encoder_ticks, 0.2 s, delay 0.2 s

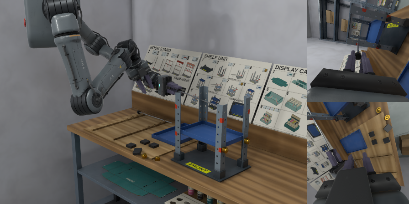R joints 8 13 -46 124 -3 -97 129, 399 -19 291, 44 9 -89, -87 -19 -45, 30. L joints 37 35 -72 77 -1 31 135, 556 23 258, 39 -92 -6, -3 5 -100, 19. Torso joints 681. Base. Camera -8 -1750 754, 23 93 -28, 97 -25 -1
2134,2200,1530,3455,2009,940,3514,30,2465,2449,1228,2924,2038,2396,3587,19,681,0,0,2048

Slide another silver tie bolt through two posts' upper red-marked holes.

2134,2200,1530,3454,2009,941,3514,30,2460,2305,1242,2799,2075,2392,3555,0,681,0,0,2048
